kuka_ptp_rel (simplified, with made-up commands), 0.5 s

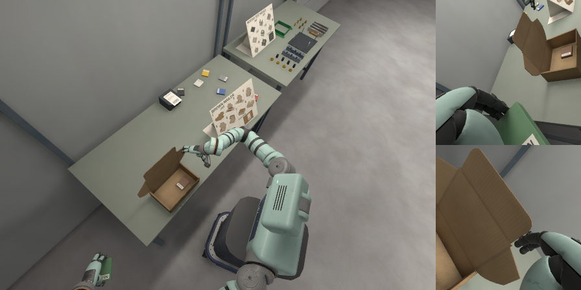R joints 56 49 -26 124 98 -137 110, 480 -182 1058, 0 0 -100, 100 -3 0, 81, tips 12 -23 96, 18 102 96, 4 102 97. L joints 70 66 -21 61 136 -119 -4, 564 391 1149, 0 0 -100, -55 83 0, 65, tips 13 1 105, 17 -77 106, 3 -77 105. Torso joints 262. Base. Camera 293 248 2045, 9 -48 -87, -92 -37 11

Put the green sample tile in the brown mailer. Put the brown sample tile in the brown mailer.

R: PTP_REL {A1 -6.72, A2 -6.55, A3 16.10, A4 -21.07, A5 -15.65, A6 17.66, A7 -45.00}
L: PTP_REL {A1 -0.21, A2 -0.02, A3 0.06, A4 0.11, A5 -0.09, A6 0.13, A7 -0.08}
L: GRIP(50.4)
SET_torso({t1 0.9})
